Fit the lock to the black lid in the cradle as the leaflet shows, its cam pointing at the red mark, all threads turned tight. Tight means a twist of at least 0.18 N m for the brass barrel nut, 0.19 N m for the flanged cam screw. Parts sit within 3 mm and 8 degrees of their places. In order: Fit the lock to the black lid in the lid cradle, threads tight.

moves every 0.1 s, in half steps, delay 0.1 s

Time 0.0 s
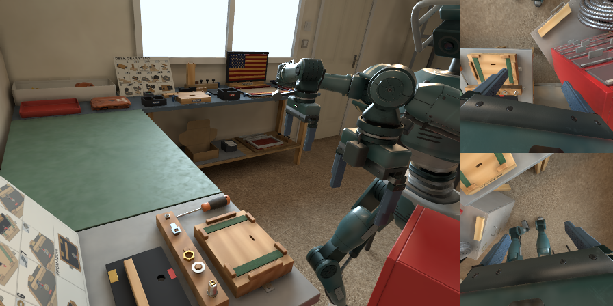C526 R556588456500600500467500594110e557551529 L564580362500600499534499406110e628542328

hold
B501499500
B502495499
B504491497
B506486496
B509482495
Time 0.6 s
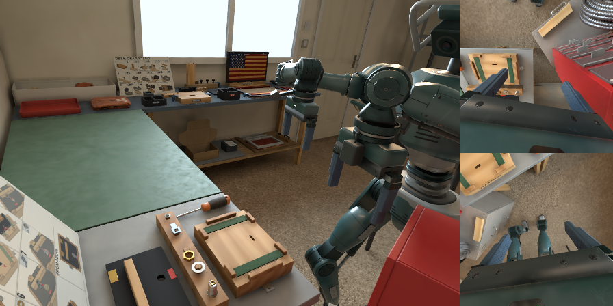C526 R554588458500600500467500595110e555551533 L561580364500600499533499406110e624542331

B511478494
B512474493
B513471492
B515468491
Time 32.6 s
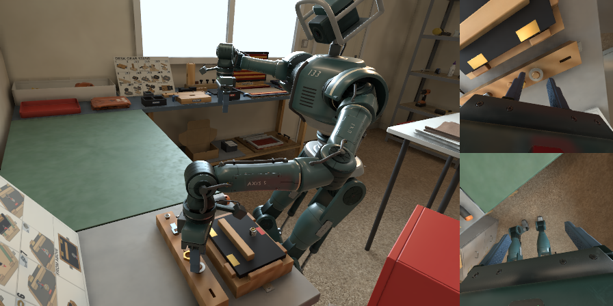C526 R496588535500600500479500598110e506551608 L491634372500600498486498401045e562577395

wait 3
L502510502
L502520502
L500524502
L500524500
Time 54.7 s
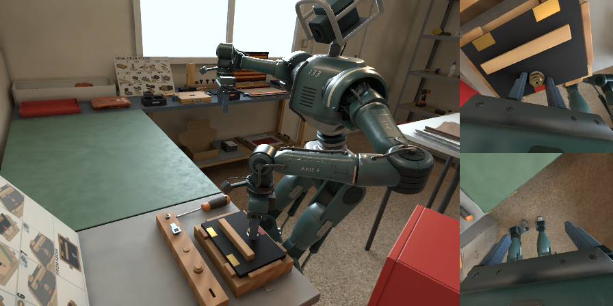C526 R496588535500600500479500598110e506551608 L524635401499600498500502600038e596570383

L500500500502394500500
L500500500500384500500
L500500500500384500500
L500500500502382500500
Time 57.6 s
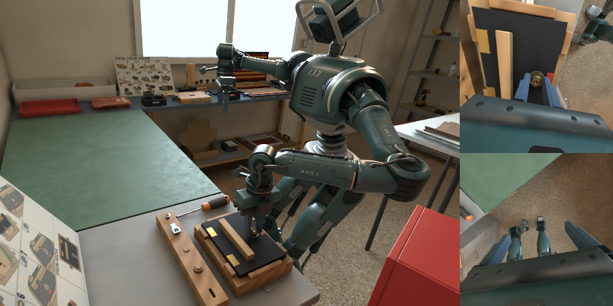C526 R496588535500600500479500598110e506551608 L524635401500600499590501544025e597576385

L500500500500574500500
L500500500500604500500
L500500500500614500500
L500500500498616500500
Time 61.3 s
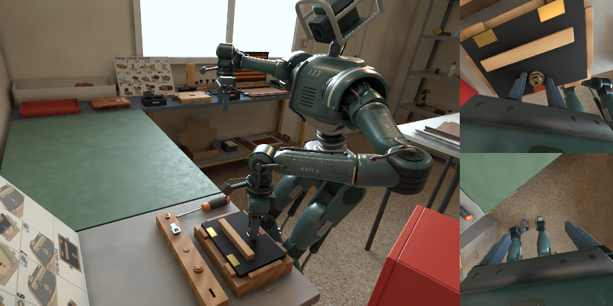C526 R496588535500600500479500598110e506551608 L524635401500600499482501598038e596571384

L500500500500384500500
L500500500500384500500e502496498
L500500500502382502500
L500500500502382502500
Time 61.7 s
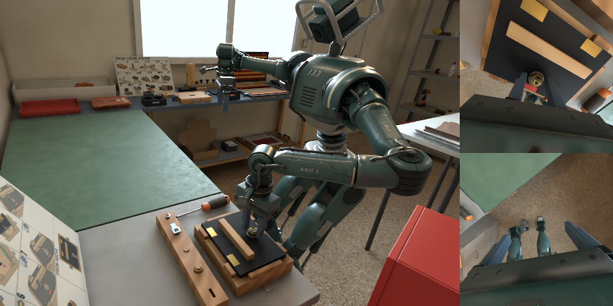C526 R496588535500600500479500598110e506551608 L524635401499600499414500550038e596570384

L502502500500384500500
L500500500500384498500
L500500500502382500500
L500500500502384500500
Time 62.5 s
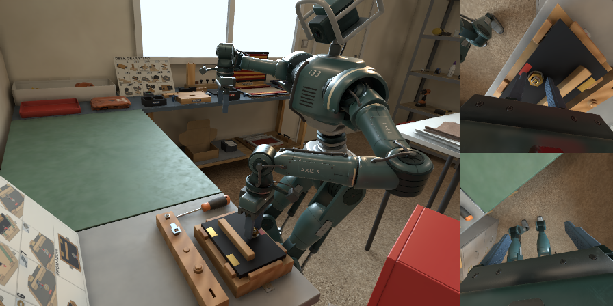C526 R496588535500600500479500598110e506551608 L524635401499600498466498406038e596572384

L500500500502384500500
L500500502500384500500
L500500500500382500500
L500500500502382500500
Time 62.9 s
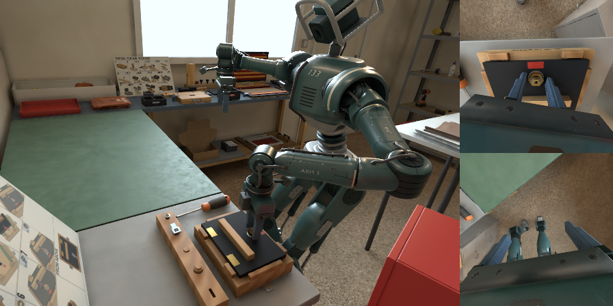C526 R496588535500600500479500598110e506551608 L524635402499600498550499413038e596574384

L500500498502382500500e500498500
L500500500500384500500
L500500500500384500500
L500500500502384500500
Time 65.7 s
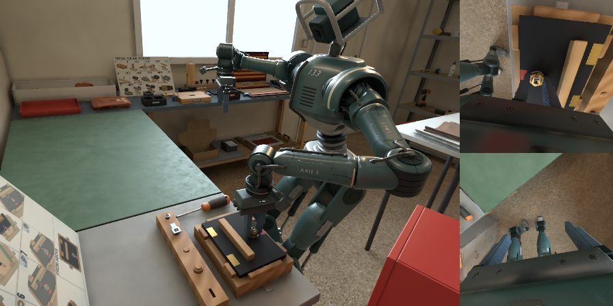C526 R496588535500600500479500598110e506551608 L524635402500600499402500481025e596572384

L498500498498616502500
L496500498500618502500
L496500498500618502500e498490498
L496500498500616504500
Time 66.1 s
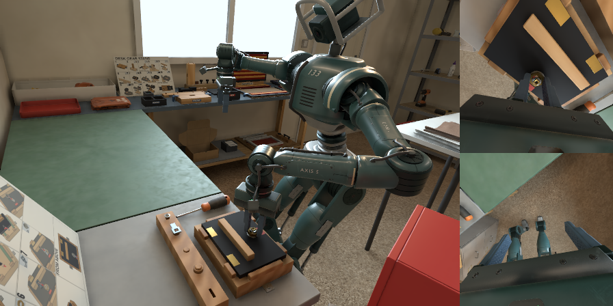C526 R496588535500600500479500598110e506551608 L524635402501600499422501563025e596571384

L496500498498618504500
L496500500498618502500
L496500500500608502500
L496500500500568502500
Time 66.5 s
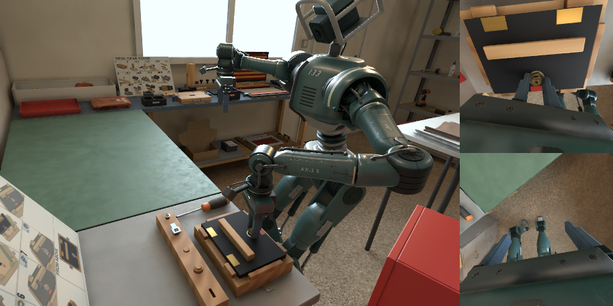C526 R496588535500600500479500598110e506551608 L524635401500600499496501600025e596570384

L496500500500526502500
hold
hold
L496500500500498502513
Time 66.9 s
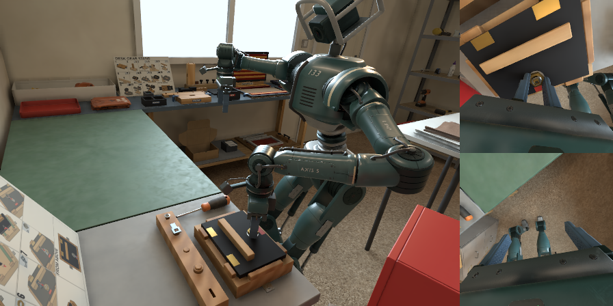C526 R496588535500600500479500598110e506551608 L524635401500600499508501600025e596570384

hold
hold
hold
L502500500500492500500
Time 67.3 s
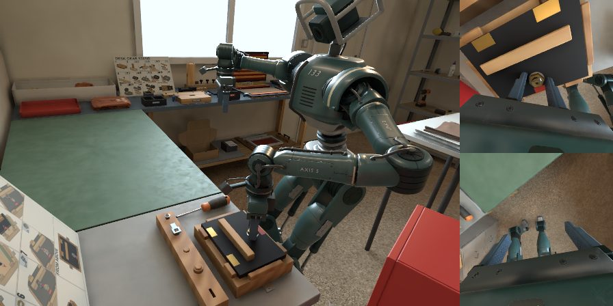C526 R496588535500600500479500598110e506551608 L524635401499600499507501600038e596570384

L500500500500452500500
L500500500500408500500
L500500500500388500500
L500500500502384500500
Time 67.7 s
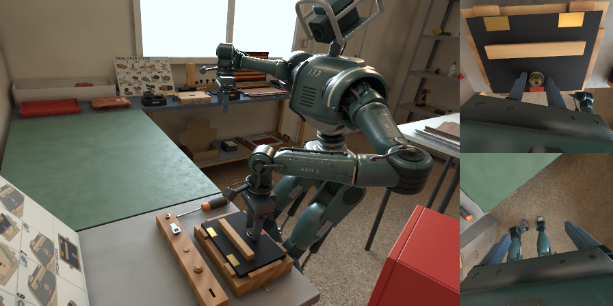C526 R496588535500600500479500598110e506551608 L524635401500600498452501588038e596571384

L500500502502382500500
L500500500500382500500
L500500500500384500500
L500500500500384500500
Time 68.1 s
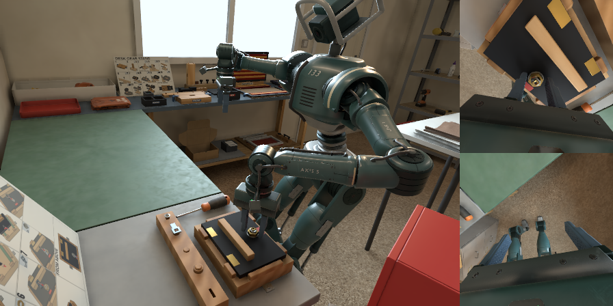C526 R496588535500600500479500598110e506551608 L524635401499600499402500520038e596571384

L502500500502382500500e500498500
L500500500502382500500
L500500500500384500500
L500502500500384500500
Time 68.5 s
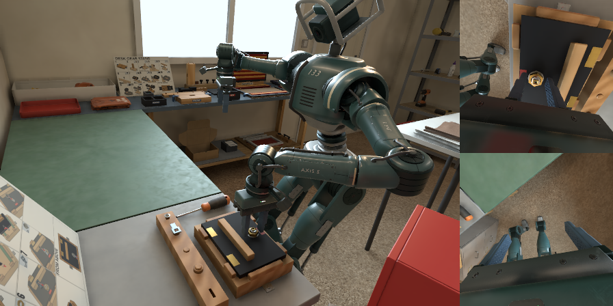C526 R496588535500600500479500598110e506551608 L524635401499600498422498438038e596572384

L500500502502382500500
L500500502502382500500
L500500500500384500500
L500500500500384500500
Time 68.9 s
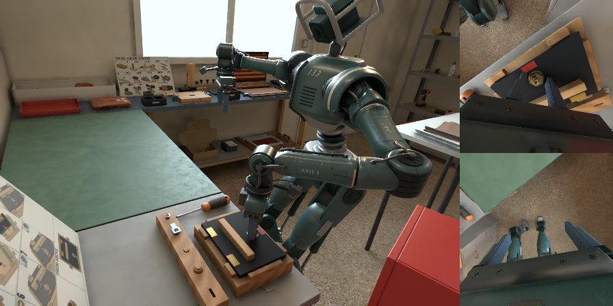C526 R496588535500600500479500598110e506551608 L524635401499600498498498400038e596573384

L500500500502384500500
L500500500502384500500e498500500
L500500498500384500500
L500500498500384500500
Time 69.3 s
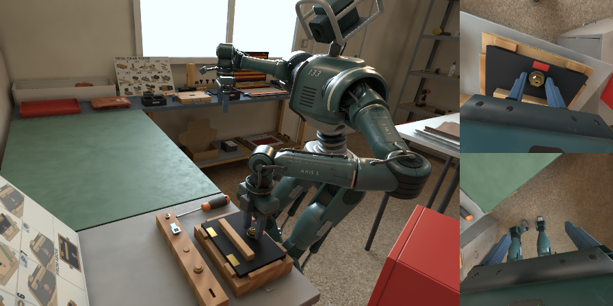C526 R496588535500600500479500598110e506551608 L524635401499600498575499434038e596574384

L502500500502384500500
L500500500502382500500
L500500500500382500500
L500500500500392500462
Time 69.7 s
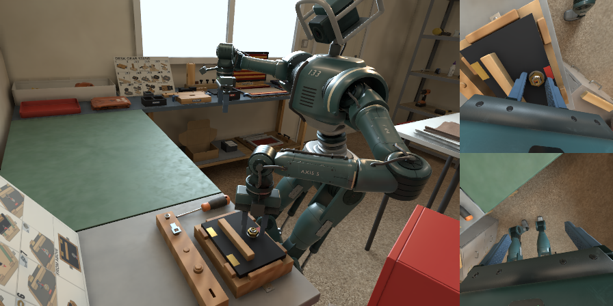C526 R496588535500600500479500598110e506551608 L524635401500600499599501515038e597575385

L500500502500432500500
hold
L498500500500496500500
L500500500500508500500
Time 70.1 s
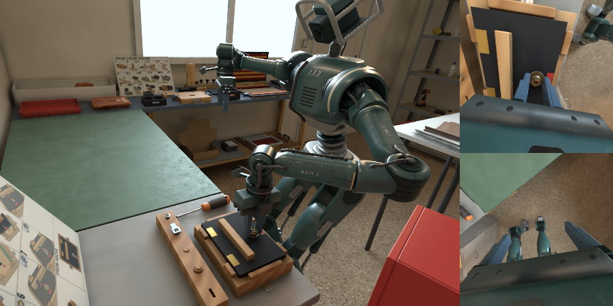C526 R496588535500600500479500598110e506551608 L524635401500600498590501544025e597576385

L500500500500548502500
L500500500500592500500
L498500500500612500500
L498500500500616500500
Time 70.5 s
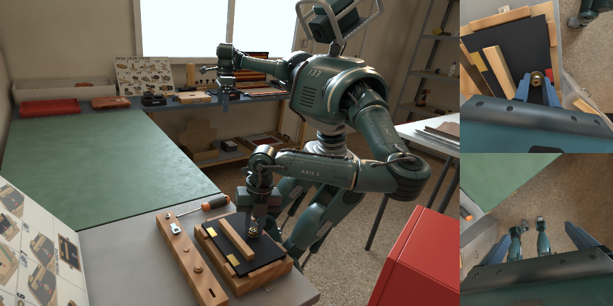C526 R496588535500600500479500598110e506551608 L524635401500600499599500490025e597575385

L498500500498616500500
L498500500498616500500
L498500498500616502500
L498500498500618502500
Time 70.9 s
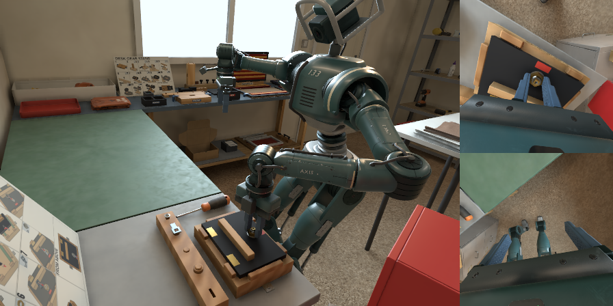C526 R496588535500600500479500598110e506551608 L524635402500600499556499417025e596574384

L498500498498618502500e498490498
L498500498498616500500
L498500498498614502500
L498500498498616502500
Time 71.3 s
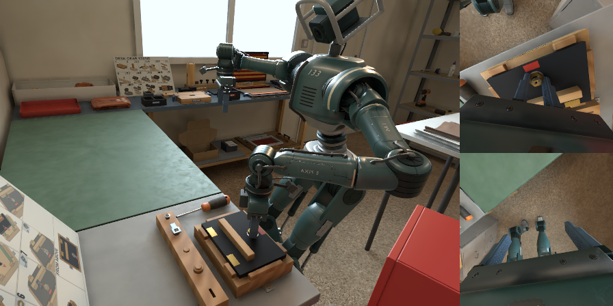C526 R496588535500600500479500598110e506551608 L524635402500600499473499404025e596573384

L498500498498618502500
L498500498498616502500
L498500498498616502500
L498500498498616502500
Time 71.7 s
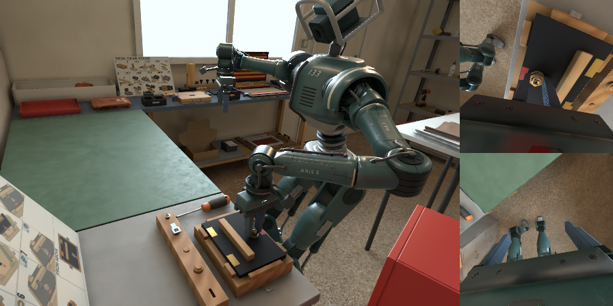C526 R496588535500600500479500598110e506551608 L524635402500600499409500459025e596572384

L498500498498616502500
L498500498498616502500
L498500498500616502500
L498500498500612502500
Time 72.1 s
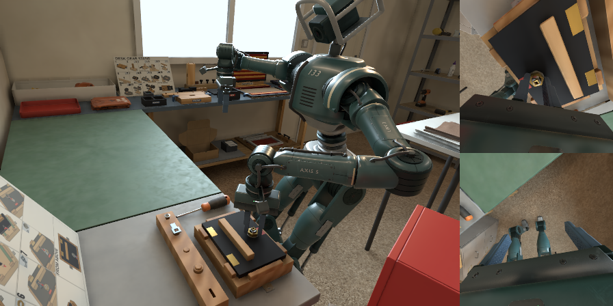C526 R496588535500600500479500598110e506551608 L524635402500600499409501541025e596571384

L498500498500572502500
L498500500500530502500
L500500502
hold
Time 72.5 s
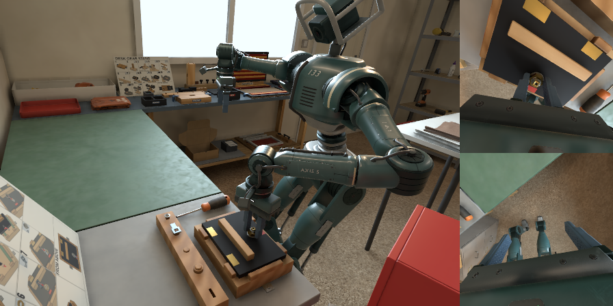C526 R496588535500600500479500598110e506551608 L524635401499600499425500567028e596571384

L500500502500504500514
hold
hold
hold
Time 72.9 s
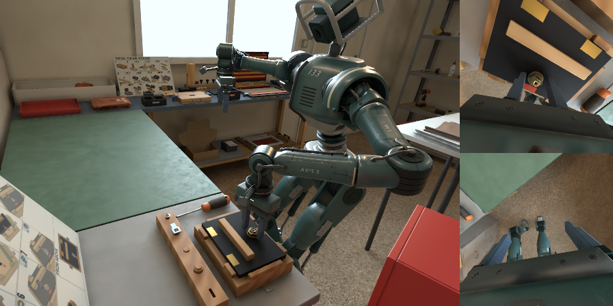C526 R496588535500600500479500598110e506551608 L524635401499600499426500568042e596571384

L500498500
L500482500
L498466500500498500496
L486460500500488500500
L470464499500478500500
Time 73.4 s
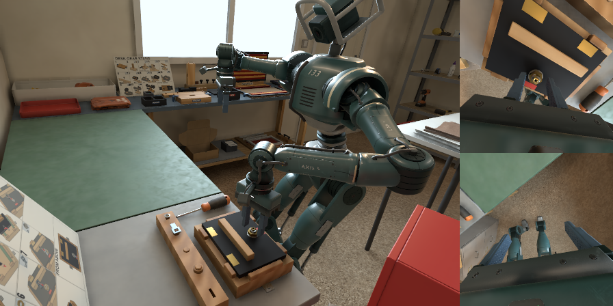C526 R496588535500600500479500598110e506551608 L523630401499600499425500567038e595570384

L444480500500462498500e448524510
L422494502500444498500
L406500503500432500500
L398500503500426500500
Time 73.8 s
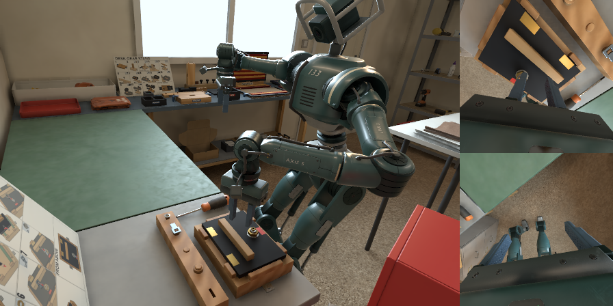C526 R496588535500600500479500598110e506551608 L510627401500600499408500538038e580577388

L392500503500422500500
L392500503500422500500
L398500503498426500500
L406502501498432500500
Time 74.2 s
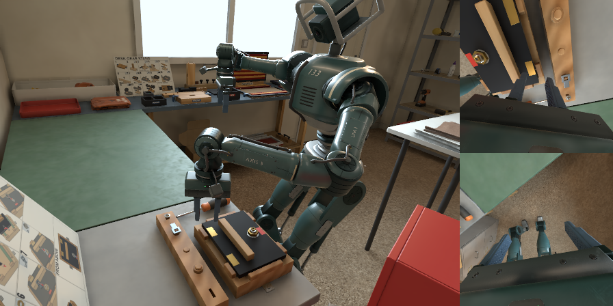C526 R496588535500600500479500598110e506551608 L487626402501600499402500481038e558581399

L426510500498448502500
L450522500498464502500
L472532499498480502500
L488536498500492502500
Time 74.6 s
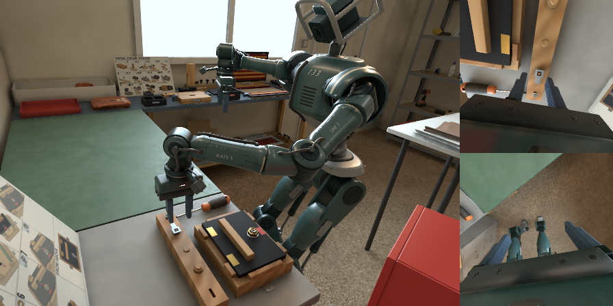C526 R496588535500600500479500598110e506551608 L473630402501600499414500449038e546580408

L498526498500498500500
hold
hold
hold
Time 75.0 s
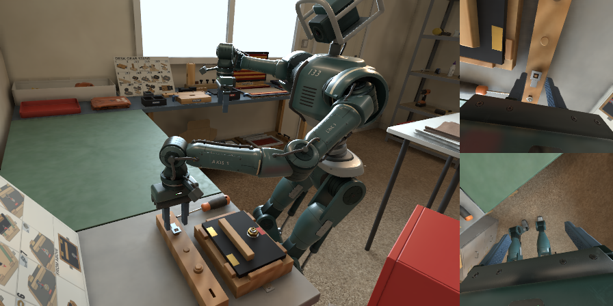C526 R496588535500600500479500598110e506551608 L472634402501600499415500447038e546581409

hold
hold
hold
L500510500
L500520500
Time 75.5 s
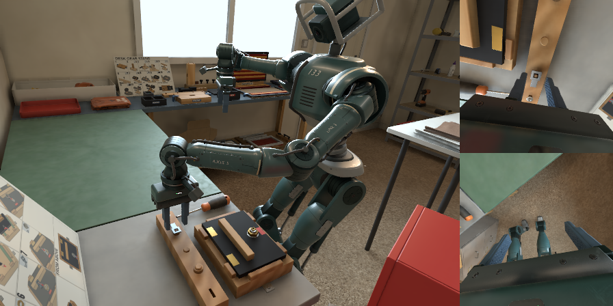C526 R496588535500600500479500598110e506551608 L472634401501600499415500447038e546582409

L500526502
L500524502
L502514500
hold
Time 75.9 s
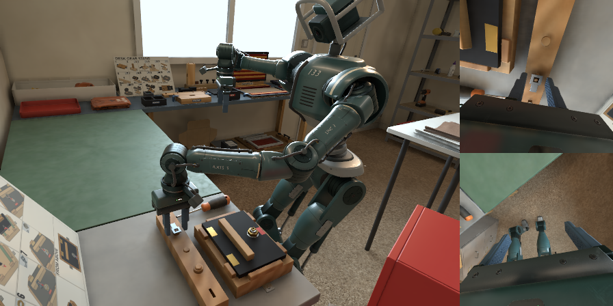C526 R496588535500600500479500598110e506551608 L472639402501600499415500447038e546583409

hold
L498500500500500502462
hold
L500500500
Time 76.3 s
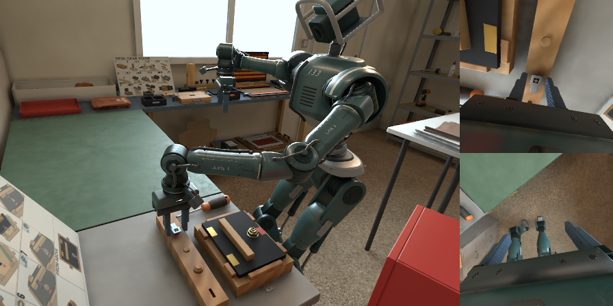C526 R496588535500600500479500598110e506551608 L472639401500600498415499447027e547584409

hold
hold
hold
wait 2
L500484500
